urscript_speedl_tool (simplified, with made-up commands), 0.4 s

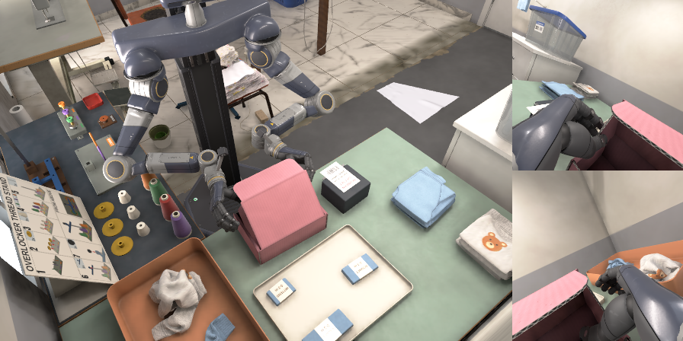R -118 950 644, 77 33 -54, -45 -31 -84, 70, tips 15 4 125, 21 89 125, 4 89 125, -12 90 122, -27 92 108. L 77 952 767, 15 32 -94, -96 28 -5, 0, tips 16 -38 124, 22 -56 127, 4 -50 125, -12 -50 121, -27 -49 109. Base. Camera 1077, -6 76 65, 100 8 0

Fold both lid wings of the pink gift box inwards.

right: speedl(in_tool([-0.002, -0.011, -0.024, 0.13, -0.39, 0.00]), a=5)
right: rq_move(68)
right: set_thumb([0.000, 0.000, 0.000])
right: set_index([0.000, 0.000, 0.000])
right: set_middle([0.000, 0.000, 0.000])
right: set_ring([0.000, 0.000, 0.000])
right: set_little([0.000, 0.000, 0.000])
left: speedl(in_tool([0.000, 0.001, -0.001, 0.11, -0.04, -0.05]), a=5)
left: rq_move(255)
left: set_thumb([0.003, 0.001, 0.002])
left: set_index([0.000, 0.000, 0.000])
left: set_middle([0.000, 0.003, -0.002])
left: set_ring([0.000, 0.000, 0.000])
left: set_little([0.000, 0.000, 0.000])
set_base([0.000, 0.000, 0.000])
